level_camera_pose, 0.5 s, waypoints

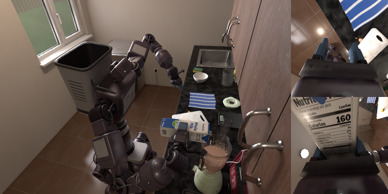R 125 645 588, 30 -1 95, 4 100 0, 67. L 215 875 1313, 32 94 11, 50 -7 -87, 60. Camera 1054, -5 59 80, 100 8 0
R531661397530499595504600500067 L554719578532594511550493413060

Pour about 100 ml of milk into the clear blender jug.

R532660397530499595499600501058
